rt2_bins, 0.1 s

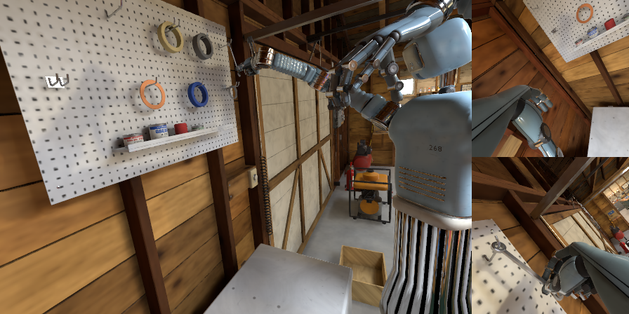R 523 -585 1038, 79 -59 -16, -57 -81 15, 5, tips 16 75 126, 25 97 127, 7 96 127, -10 64 58, -22 62 51. L 470 192 827, 0 0 -100, -100 0 0, 108, tips 16 -23 126, 25 -155 127, 6 -155 127, -11 -156 122, -28 -156 103. Camera 798 557 834, -17 -96 -21, -97 20 -12

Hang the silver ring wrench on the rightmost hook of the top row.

0 133 126 127 126 120 127 255 128 128 128 128 128 128 128 128 128 128 128 128 128 128 128 128 128 128 128 128 128 0 128 128 128 128 128 128 128 128 128 128 128 128 128 128 128
